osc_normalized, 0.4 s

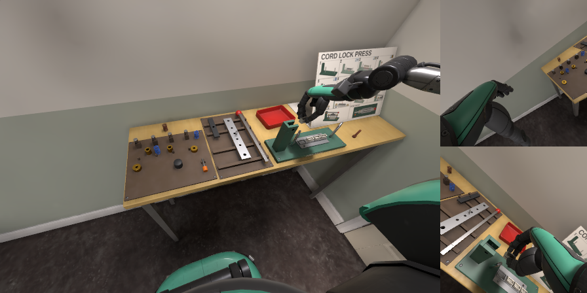R 443 -436 150, 1 0 -100, 99 10 1, 7, tips 15 36 124, 24 58 125, 6 58 125, -11 43 55, -22 42 51. L 351 349 370, 0 0 -100, -100 0 0, 96, tips 15 12 123, 21 -106 124, 4 -106 125, -13 -107 122, -28 -104 102. Base. Head -18 42. Camera 143 -26 481, 60 -23 -77, -31 -95 5

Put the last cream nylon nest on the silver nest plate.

[-0.039, -0.261, -0.431, -0.001, 0.005, -0.160, 1.00, 0.000, 0.000, 0.000, 0.000, 0.000, 0.000, 0.000, 0.000, 0.000, 0.000, 0.000, 0.000, 0.000, 0.000, 0.000, 0.000, 0.000, 0.000, 0.000, 0.000, 0.000, -1.00, 0.000, 0.000, 0.000, 0.000, 0.000, 0.000, 0.000, 0.000, 0.000, 0.000, 0.000, 0.000, 0.000, 0.000, 0.000, 0.000, 0.000, 0.000, 0.000, 0.000]
